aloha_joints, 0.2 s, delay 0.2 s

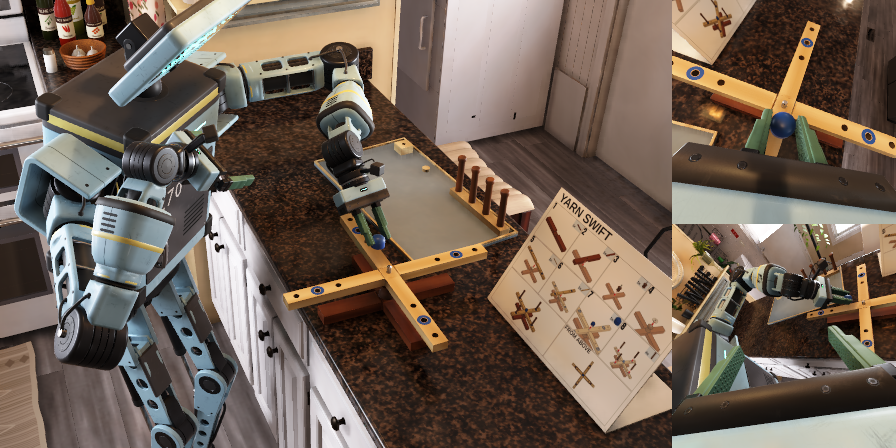R joints 74 50 -16 138 -69 71 34, 281 -115 410, 18 90 -40, 86 -35 -39, 110. L joints 108 43 -105 116 -125 46 54, 516 98 151, 58 -40 -71, -58 -81 -2, 31. Torso joints 508. Base. Camera 982 -1273 1209, -31 75 -58, 92 39 1
[1.881, 0.756, -1.835, 2.028, -2.188, 0.810, 0.937, 0.28, 1.296, 0.872, -0.285, 2.406, -1.200, 1.243, 0.600, 1.00, 0.508, 0.000, 0.000, 0.000]

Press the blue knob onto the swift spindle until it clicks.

[1.878, 0.672, -1.850, 1.923, -2.162, 0.786, 0.922, 0.00, 1.288, 0.873, -0.287, 2.405, -1.202, 1.242, 0.597, 1.00, 0.509, 0.000, 0.000, 0.000]
